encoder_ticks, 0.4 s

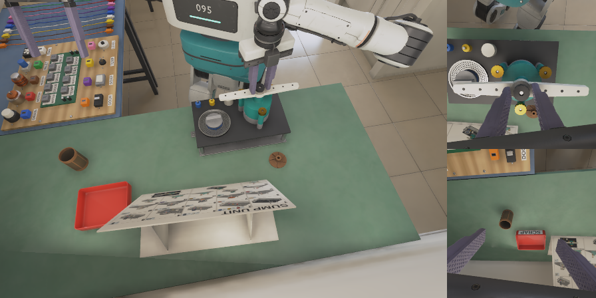R joints 151 75 -111 116 -72 91 -154, 418 -320 1124, 46 14 -88, -30 95 0, 128. L joints 112 60 -77 137 -58 103 -58, 263 216 1014, 0 0 -100, -64 77 0, 38. Torso joints 302. Base. Camera 747 300 1572, -41 -18 -90, -35 94 -3
3765,2901,780,3373,1233,3080,291,128,3327,2736,1172,3611,1390,3216,1384,38,302,0,0,2048

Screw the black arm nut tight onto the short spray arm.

3765,2900,780,3373,1234,3079,292,128,3352,2747,1202,3553,1425,3275,1342,38,302,0,0,2048
